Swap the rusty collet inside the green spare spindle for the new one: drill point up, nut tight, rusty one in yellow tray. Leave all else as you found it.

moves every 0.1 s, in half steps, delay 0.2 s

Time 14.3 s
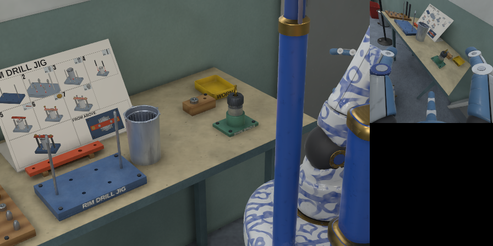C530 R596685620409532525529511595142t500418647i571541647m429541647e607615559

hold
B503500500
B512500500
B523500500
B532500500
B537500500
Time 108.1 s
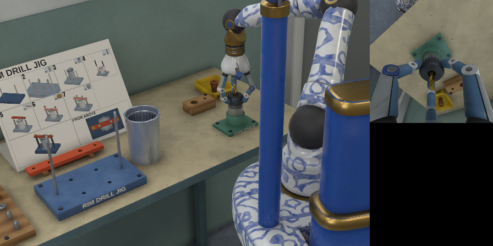C530 R528721671500600500423500563045t500470646i527515646m473515646e591631626

R500498500500608498500
R500498500502608500500
R500498500502610500500e469476479
R500498500500610500500
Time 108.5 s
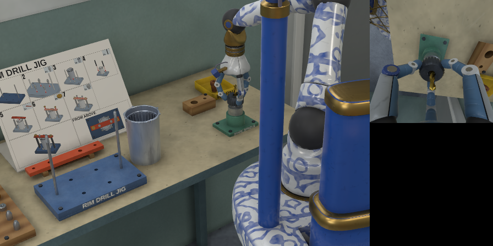C530 R528721671500600500493500600045t500470646i527515646m472515646e584625621

R500498502500610500500
R500498500500610498500e468484483
R500498500500608498500
R500498500500598500500
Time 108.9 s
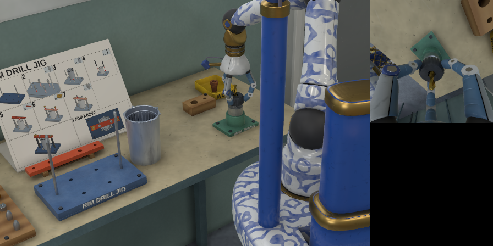C530 R528721671500600500569500573045t500470646i526515646m472515646e577621617

R500498500502582500500
R500498500500548500500
R500498500500518500500
hold
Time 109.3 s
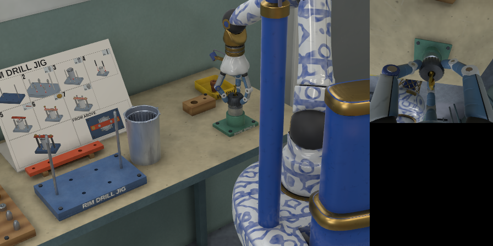C530 R528721671500600500599500515045t500470646i526516646m472515646e572619614

hold
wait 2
Ri478488490m523489490
R500496500
hold
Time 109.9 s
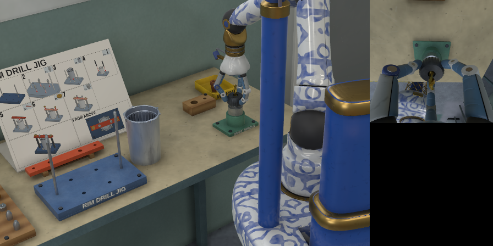C530 R528721671500600500599500511045t500470646i526516646m472515646e572619614

hold
Rt500509497i488494496m512494496
R500496500500498500500t500499500i499500500m501500500
Ri501500500m499500500
R500498500500494500500t500498500i501500500m499501500
R500498500500466500500t500498500i502501500m499501500e513504508
R502500500500434500500t500497500i502501500m499501500
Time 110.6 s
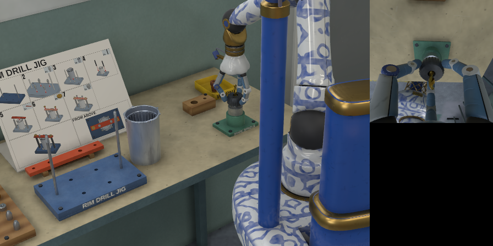C530 R528720672500600500599500514050t500468646i528517647m470516647e572619614

R502500500500410500500t500494500i505503500m496503500
R500500498500396500500i504502500m497503500e530514517
R502500500500392500500
R502500500500392500500i502500500
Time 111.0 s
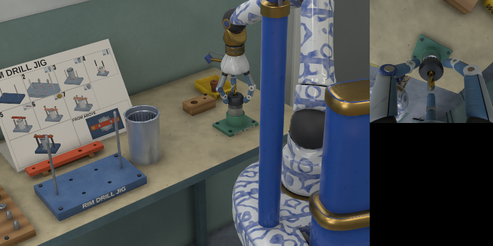C530 R528720671500600500572500569058t500463646i532519647m467518647e577621617

R500500500498390500500e533524522
R500500500498390500500
R502500500500390500500e535528524
R500500500500390500500
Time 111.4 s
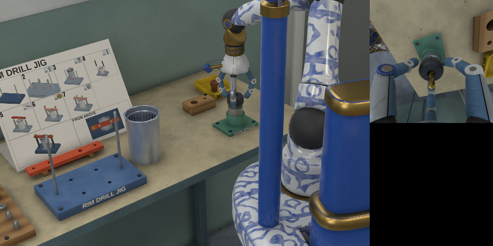C530 R528720672500600500499500600061t500462646i533519647m467519647e584626621

R500500500498390500500
R500500500498392500500e530534525
R500500500500392500500
R500500500500390500500
